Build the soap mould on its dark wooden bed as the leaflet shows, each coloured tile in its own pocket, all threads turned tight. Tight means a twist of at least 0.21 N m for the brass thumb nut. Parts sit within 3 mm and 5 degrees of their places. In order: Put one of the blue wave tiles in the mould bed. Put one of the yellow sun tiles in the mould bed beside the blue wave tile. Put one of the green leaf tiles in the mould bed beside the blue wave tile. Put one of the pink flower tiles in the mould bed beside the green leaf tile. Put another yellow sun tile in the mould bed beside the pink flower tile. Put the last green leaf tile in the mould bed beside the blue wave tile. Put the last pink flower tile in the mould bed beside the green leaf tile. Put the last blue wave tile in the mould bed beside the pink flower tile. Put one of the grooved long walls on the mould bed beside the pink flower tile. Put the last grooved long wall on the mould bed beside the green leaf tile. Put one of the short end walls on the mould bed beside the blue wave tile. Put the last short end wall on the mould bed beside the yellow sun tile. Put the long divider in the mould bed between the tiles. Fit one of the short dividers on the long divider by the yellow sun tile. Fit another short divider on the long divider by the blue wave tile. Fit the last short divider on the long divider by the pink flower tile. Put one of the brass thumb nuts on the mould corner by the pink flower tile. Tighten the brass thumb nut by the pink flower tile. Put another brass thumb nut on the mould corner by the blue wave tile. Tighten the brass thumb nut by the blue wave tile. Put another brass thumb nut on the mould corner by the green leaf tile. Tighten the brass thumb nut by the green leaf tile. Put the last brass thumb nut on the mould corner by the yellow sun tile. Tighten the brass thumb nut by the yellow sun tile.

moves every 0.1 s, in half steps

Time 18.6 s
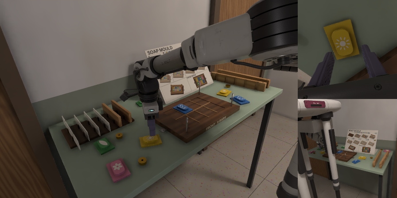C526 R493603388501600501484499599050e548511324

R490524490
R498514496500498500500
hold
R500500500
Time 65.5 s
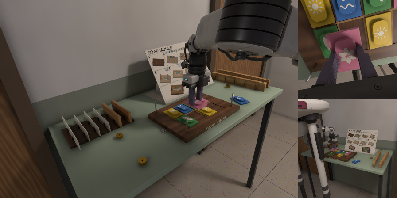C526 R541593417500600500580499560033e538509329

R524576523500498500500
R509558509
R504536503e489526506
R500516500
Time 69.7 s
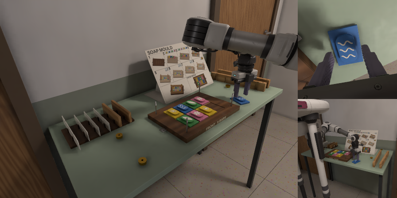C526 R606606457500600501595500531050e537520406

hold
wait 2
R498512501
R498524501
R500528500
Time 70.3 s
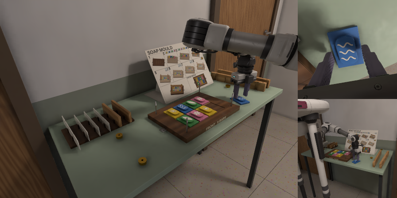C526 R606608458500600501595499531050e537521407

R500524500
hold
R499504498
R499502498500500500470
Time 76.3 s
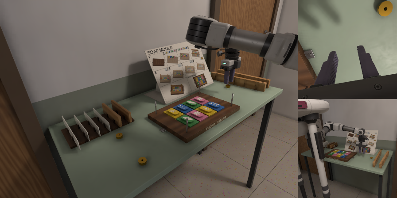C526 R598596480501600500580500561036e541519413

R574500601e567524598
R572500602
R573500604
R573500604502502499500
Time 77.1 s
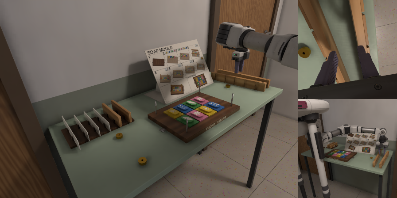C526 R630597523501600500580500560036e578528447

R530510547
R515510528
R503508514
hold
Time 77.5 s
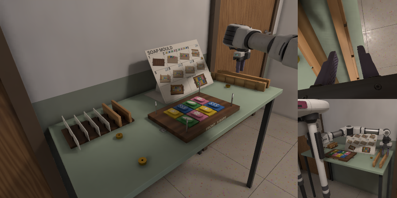C526 R634599529501600500580499560036e587531451

hold
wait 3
R498498501
hold
hold
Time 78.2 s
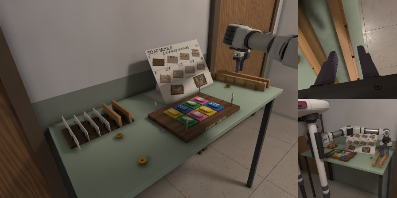C526 R633598529501600501580499560036e587531451

hold
R497510504
R496518505
R497528504
R499532503
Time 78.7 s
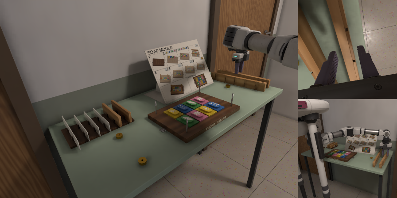C526 R633602529501600501580499560036e587532451

R500528500
R500520500
R500510500
hold
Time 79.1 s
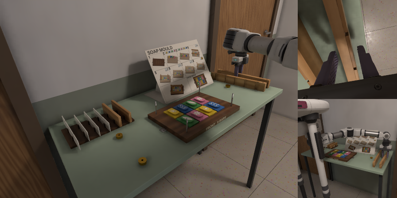C526 R633606530501600501580499560036e588535452

hold
R500500500500500500472
hold
hold
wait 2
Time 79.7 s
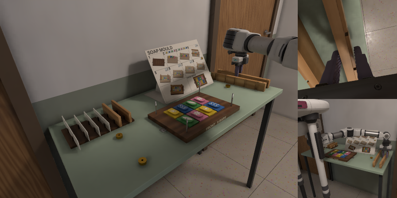C526 R633606530501600501580499560020e588535452

hold
hold
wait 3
R500482500
R499462498
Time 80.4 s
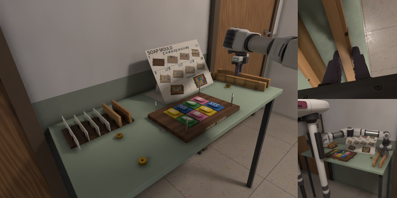C526 R633604530500600501580499560020e588534452

R495428491500496500500
R488402482500492500500
R473394460499484498500
R457408434497476499500
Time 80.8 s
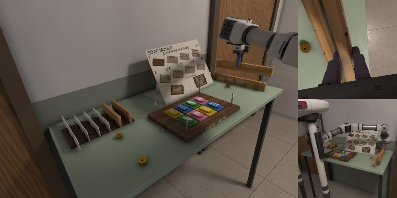C526 R629585524501600501575499567020e582524448

R441440414498468501500
R432470401498464501500
R428490394497460499500
R427496392497460499500
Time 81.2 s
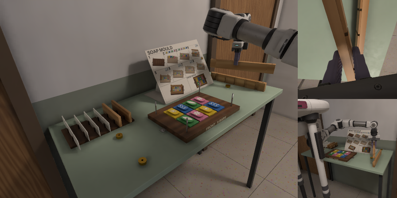C526 R615579503500600501554499584020e561515434

R429498391499460498500
R429500391499458498500
R427500392497458499500
R427500392497460499500e439484392
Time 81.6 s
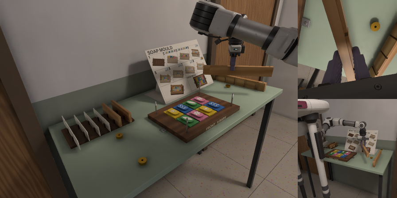C526 R600579480501600501527499596020e544509413

R429500391497460499500e436512387
R429502391497458499500e440522382
R427502392497458499500e453508373
R427500392500458500500e467498365
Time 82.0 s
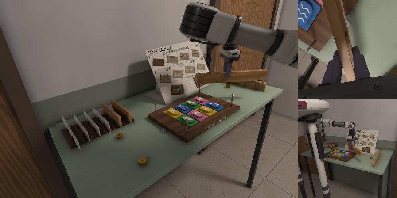C526 R585580458501600501498499600020e532510388

R427500392500460500500e479494358
R427500392499460498500
R427500392497458499500
R426500390498458501500
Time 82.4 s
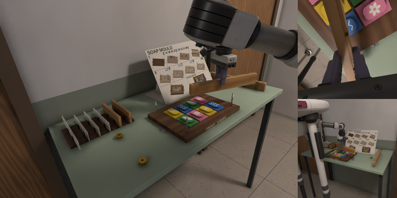C526 R569579435500600501468500595020e530509358

R430500393500460500500
R433500398499462498500e539510362
R443502413499468498500e540514387
R453506430498474501500
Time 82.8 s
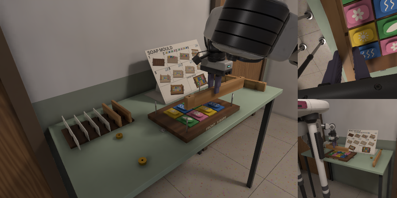C526 R556580415501600501445500584020e537510329

R468508454498482501500
R483508473500490500500
R492506489500496500500
R498502496500498500500
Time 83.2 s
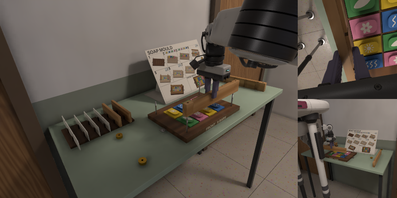C526 R553582410500600500440500580020e541511321

hold
hold
hold
R498504501
R496508502
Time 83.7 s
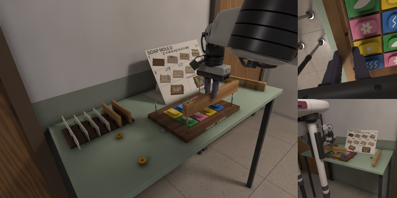C526 R553582410500600500440500580020e541511321

R496510502
R499510503
R501510502
R500510500
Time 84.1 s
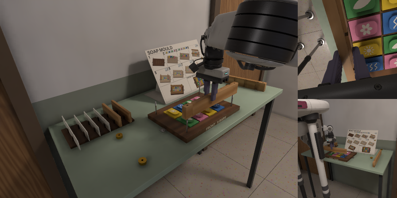C526 R553585411501600500440500580020e541512322

R500510500
R500512500
R500512500
R500510500
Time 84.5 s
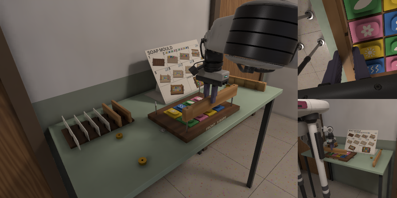C526 R553587410500600500440500580020e540513322

R500510500
R501510502
R500510500
R498510501
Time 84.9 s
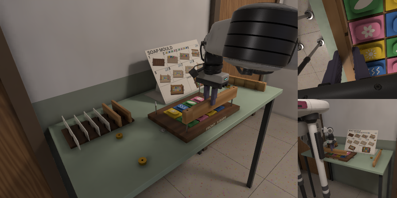C526 R553590410501600500440500580020e540514323

R498512501
R500510500
R500510500
R498512501
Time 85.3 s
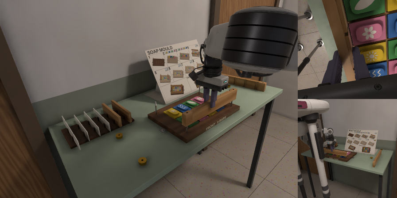C526 R553592410501600500440500580020e539515323

R499512503
R501510502
R498510501
R498512501
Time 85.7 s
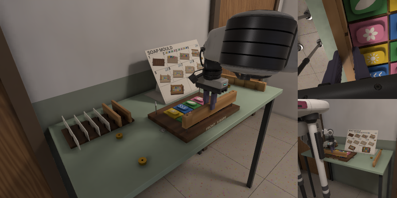C526 R553595410501600500440500580020e538516323

R498512501
R499510503
R499510503
R498512501
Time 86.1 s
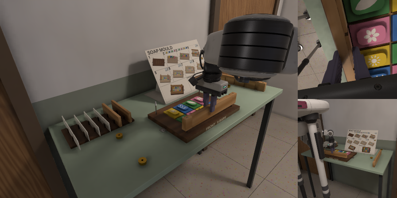C526 R553597410501600500440500580020e538517324

R498512501
R499510503
R499510503500498500500
R499512503
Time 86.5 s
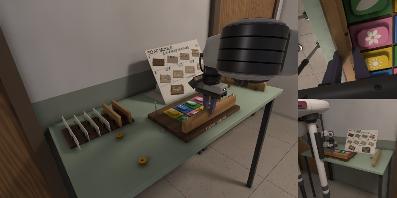C526 R553599410501600500440500580020e537518324

R498512501
R498508501
R498504501
hold
R500500500500500500500
R498500501
hold
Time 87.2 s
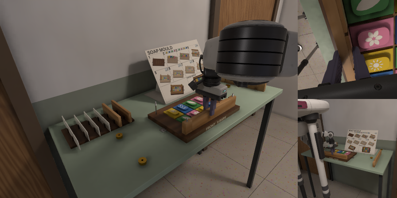C526 R553601411501600501440500580020e537519324

hold
hold
hold
R500500500
hold
hold
hold
R500498500
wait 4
R500500500500500500513
hold
hold
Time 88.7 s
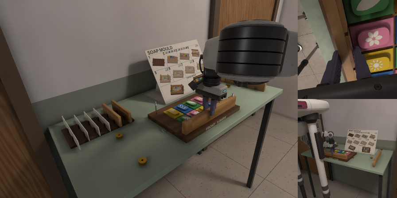C526 R553601410501600501440500580029e537519324

hold
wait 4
R502500499
hold
hold
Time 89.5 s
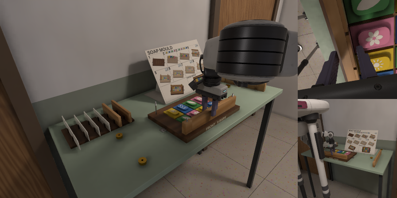C526 R553601410501600500440500580033e537519324

hold
R500484500
R501468506
R517456532500512500500
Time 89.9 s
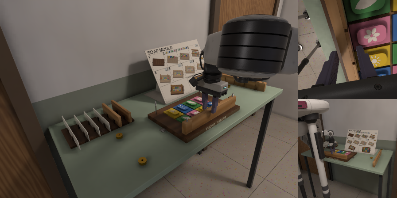C526 R553596411501600500440500580033e538517324

R535454560500524500504
R554468587500534500500
R564486604500542500500
R570496612500546500500
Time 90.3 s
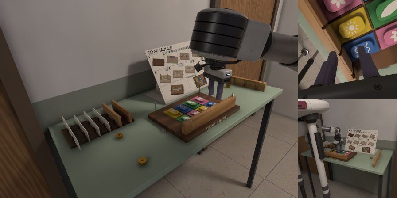C526 R565591430500600500464500593037e531514345

R570500612502544499500e477510649
R570500610502544499500e489518647
R570500610502544499500
R570500610502546499500
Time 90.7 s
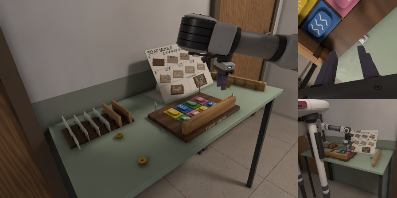C526 R580591453501600500495500600037e528517376

R570500610502546499500
R570498610501544502500
R570498610501544502500
R570500610502544499500
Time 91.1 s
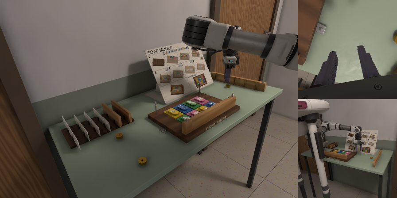C526 R593591473500600499524500597037e536519405

R568500611502544499500
R568500611502546499500e568524604
R567500609502546499500e573526597
R566506608502544499500e578528587
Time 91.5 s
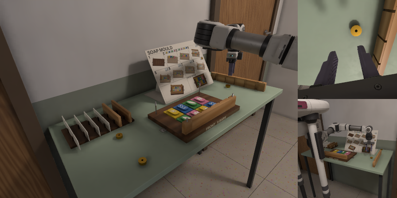C526 R609591499501600499558500582037e550524427

R560510602503540501500
R549522585503534501500
R536530565503526501500
R518534538502514499500
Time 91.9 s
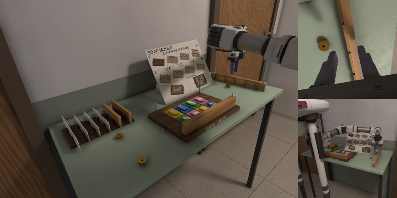C526 R619596515500600499575500566037e567529441

R505528518502506499500
R498516505
hold
hold
R498500501
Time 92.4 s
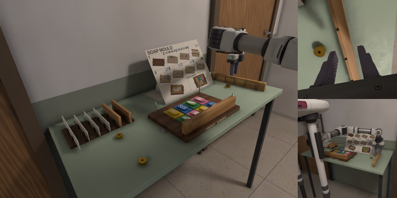C526 R620598517501600500576499565037e568531442

R498502501
R500510500
R500518500
R498528501
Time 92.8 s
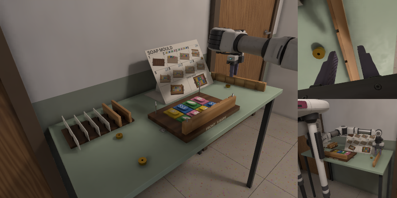C526 R619600517501600500576499565037e568532443

R499532503
R498528501
R498520501
hold
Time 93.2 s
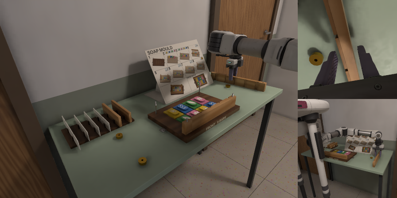C526 R619606517501600500576499565037e569535443

R500502500
R500500500501500502472
hold
hold
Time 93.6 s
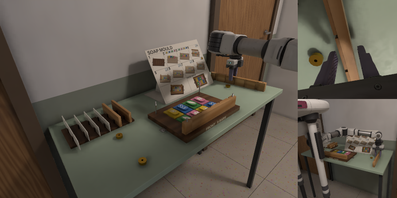C526 R619606517500600500576500565036e569535443

hold
hold
hold
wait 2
R500484500
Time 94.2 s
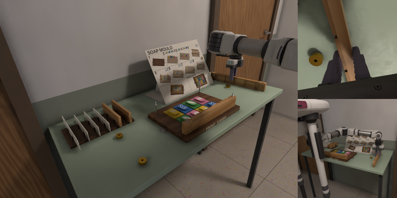C526 R619606517500600500576500565020e569535443

R500464500
R499430498499498498500
R494402494
R487382489500494500500
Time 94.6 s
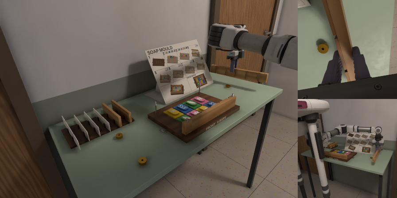C526 R618590516501600500575499566020e568528442

R479380482500490500500
R463388470500482500500
R446402459500476500500
R424434444500466500500
